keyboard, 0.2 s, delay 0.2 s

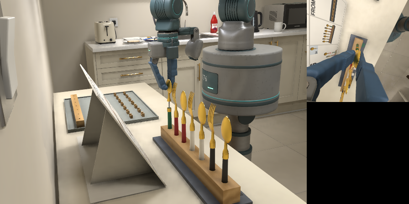R 40 252 945, 1 100 0, 95 -1 32, 9. Base. Camera 444, -1 30 95, 100 4 0

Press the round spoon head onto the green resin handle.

> f1 x9
